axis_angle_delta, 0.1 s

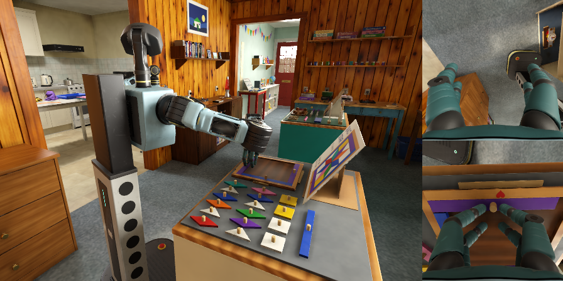R 468 -251 40, 0 1 -100, 95 32 1, 20, tips 19 -18 131, 19 19 131, -19 18 131, -19 -18 131. L 355 450 260, 0 0 -100, 0 -100 0, 112, tips 19 66 131, 19 -66 131, -19 -66 131, -19 66 131. Base. Camera -389 -890 504, 64 70 -31, 74 -68 0

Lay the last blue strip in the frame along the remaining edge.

right position: -0.7 -1.0 2.3; gripper: 2.1; thumb: 0.0 0.0 0.0; index: 0.0 0.0 0.0; middle: 0.0 0.0 0.0; ring: 0.0 0.0 0.0
left position: 0.0 0.0 0.0; rotation: 0.51 -0.86 -0.01 0.1
base: 0.0 0.0 0.0
